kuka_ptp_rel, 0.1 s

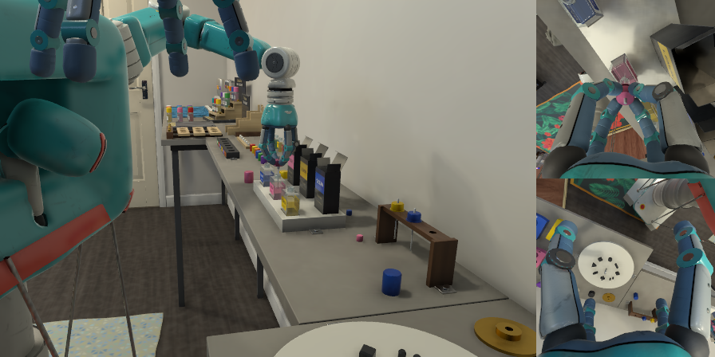R joints 104 56 -55 121 123 -102 5, 295 -140 324, 0 0 -100, 0 100 0, 126, tips 0 -73 123, 72 0 123, 0 72 123, -72 0 123. L joints 101 114 -115 116 -81 72 53, 307 530 118, -1 0 -100, 80 60 -1, 15, tips 0 14 123, 14 0 122, 0 -15 123, -15 0 123. Torso joints 469. Base. Camera 424 -423 321, -14 96 -25, 99 15 1

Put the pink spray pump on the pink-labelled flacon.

L: PTP_REL {A1 -0.62, A2 -0.30, A3 -0.42, A4 0.03, A5 -0.33, A6 -1.04, A7 0.12}
L: GRIP(0.4)
